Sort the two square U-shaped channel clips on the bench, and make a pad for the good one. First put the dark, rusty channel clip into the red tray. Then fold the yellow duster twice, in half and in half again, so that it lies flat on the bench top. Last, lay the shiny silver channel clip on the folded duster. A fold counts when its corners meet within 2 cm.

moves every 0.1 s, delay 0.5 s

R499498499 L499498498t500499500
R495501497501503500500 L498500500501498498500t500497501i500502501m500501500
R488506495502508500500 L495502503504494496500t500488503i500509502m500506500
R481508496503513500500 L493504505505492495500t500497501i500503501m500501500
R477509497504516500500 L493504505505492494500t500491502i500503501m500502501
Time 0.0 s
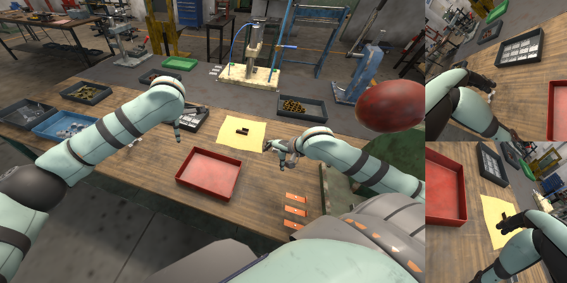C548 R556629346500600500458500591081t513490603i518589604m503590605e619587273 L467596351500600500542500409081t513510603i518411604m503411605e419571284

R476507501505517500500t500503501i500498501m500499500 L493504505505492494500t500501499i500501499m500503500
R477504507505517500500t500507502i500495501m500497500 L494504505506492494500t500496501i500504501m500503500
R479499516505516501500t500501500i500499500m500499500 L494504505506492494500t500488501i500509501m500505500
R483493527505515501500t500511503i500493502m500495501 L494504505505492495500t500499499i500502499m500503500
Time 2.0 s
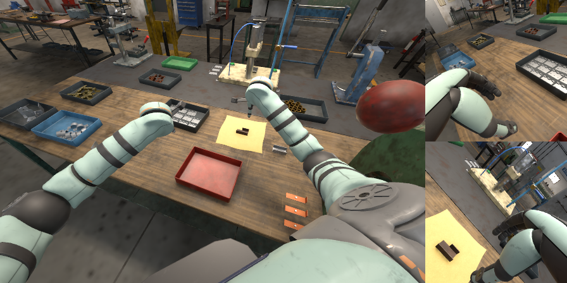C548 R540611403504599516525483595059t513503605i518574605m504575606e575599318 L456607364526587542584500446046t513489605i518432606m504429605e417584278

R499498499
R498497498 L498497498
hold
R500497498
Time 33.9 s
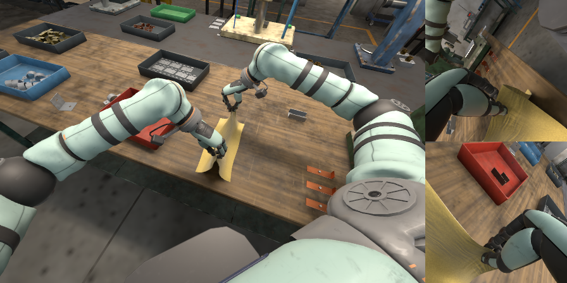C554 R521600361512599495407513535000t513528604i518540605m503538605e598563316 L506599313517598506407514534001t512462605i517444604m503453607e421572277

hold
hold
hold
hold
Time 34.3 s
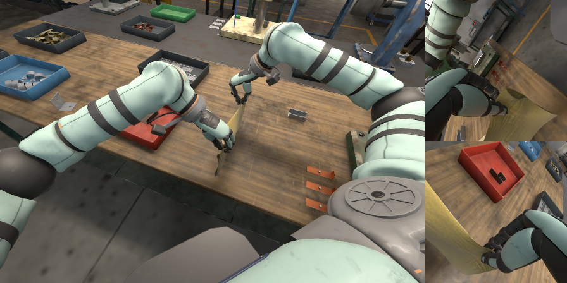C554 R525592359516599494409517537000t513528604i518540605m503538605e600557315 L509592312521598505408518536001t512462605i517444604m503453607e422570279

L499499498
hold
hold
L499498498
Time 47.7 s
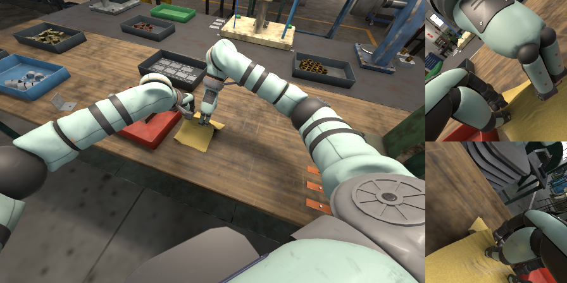C554 R500604353493598516466513407002t512537604i517553605m503551606e566573329 L485605359511599511467514407004t513472604i519460605m504451604e421567279

hold
hold
hold
hold
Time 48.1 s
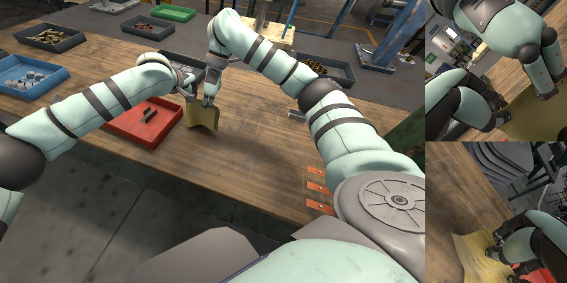C554 R502593358496596526467523409002t512537604i517553605m503551606e566563331 L487593365515597520467524409004t513472604i519460605m504451604e422563280

hold
hold
hold
R496503488504500498500 L495504488504500499500
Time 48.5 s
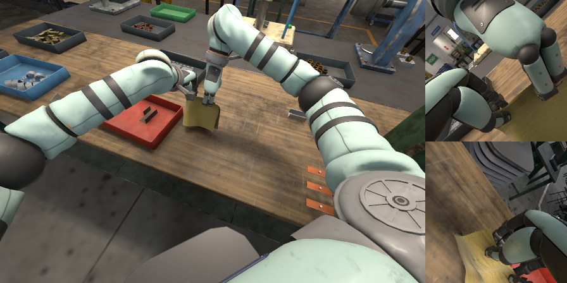C554 R502592359496596526467523409002t512537604i517553605m503551606e566563331 L487592365515597520467524409004t513472604i519460605m504451604e422562280

R492509476508500497500 L491509476508500497500
R487513465510500496500e501517496 L487513465510500496500
R484515458510500496500e497518496 L484515458510500496500
R484517456509500497500e494516497 L484517455510501496500
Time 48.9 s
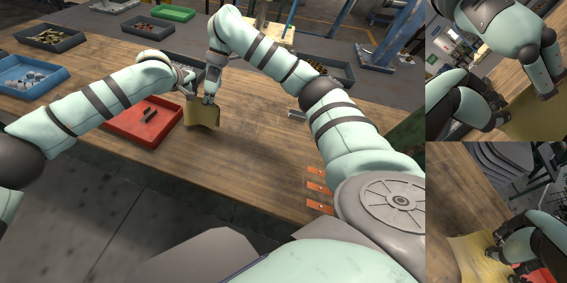C554 R502593358496597526467523409002t512537604i517553605m503551606e566563331 L487592365515597520467524409004t513472604i519460605m504451604e422562280

R485519458508500497500e491516498 L485519457508501497500
R487522462506500498500 L487522461505500498500
R488525466503500499500 L488525466503500499500
R489526468502500499500 L489527468503500499500e486523468
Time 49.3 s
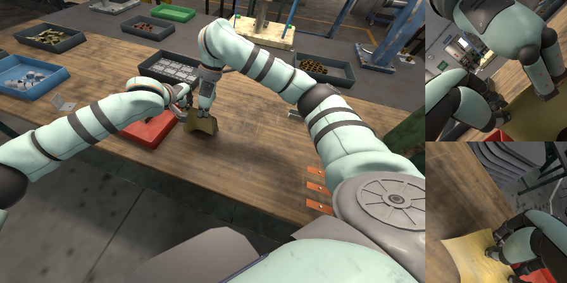C554 R497598346501592539468537413002t512537604i517553605m503551606e567569330 L482598352519592534469538413004t513472604i519460605m504451604e409575271

R490526469502500499500 L489527469
R490523472 L490524472502500499500
R492520476501500500500 L492521476
R496511486t501500500i500501500m500499499 L495512485t500498500i499500500m500498501
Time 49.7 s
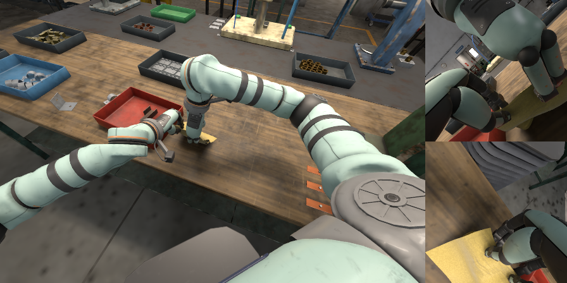C554 R491608330504588548469547417002t512537604i517553605m503551606e563576328 L476608336522588542470547417004t513472604i519460605m504451604e399589256

R499503495t500490501i500504500m500504499 Lt500504501i500489502m500493501
Rt500483501i500506501m500508499 Lt500507500i500483501m500490500
Rt500483500 Lt500508500i499484501m500492500
Rt500490500 Lt500505500i499490499
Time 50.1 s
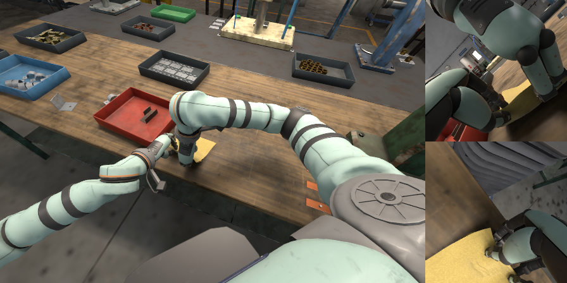C554 R487619318505586550470549418002t512537604i517553605m503551606e559584326 L472619324523586545471550419004t513472604i519460605m504451604e395598242

Ri500501500
hold
hold
hold
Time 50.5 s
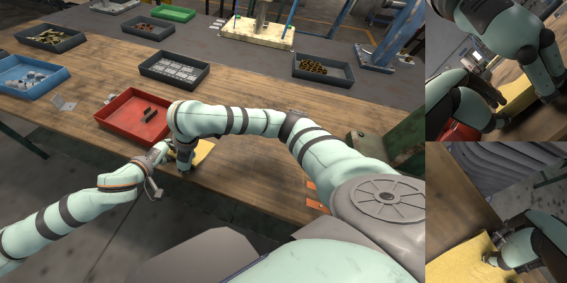C554 R487620317505586550470549418022t512523605i517558606m503557605e558585325 L472620323523586545471550418022t513478604i518445606m504442605e395599241

hold
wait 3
R501499499 L501499500
hold
hold
